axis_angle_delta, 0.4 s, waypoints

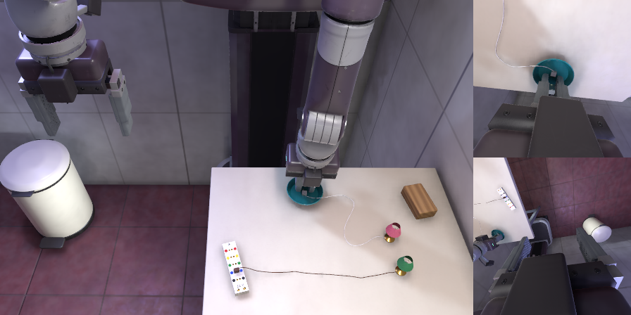R 471 -303 303, 0 0 -100, 0 -100 0, 94. L 363 46 21, -19 1 -98, -6 -100 0, 16. Camera 879 -89 703, -65 -1 -76, -1 100 -1

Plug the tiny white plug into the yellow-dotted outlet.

right position: 0.0 0.2 -0.1
left position: 0.0 0.0 0.1; rotation: 0.09 -0.37 0.93 0.9; gripper: 0.0
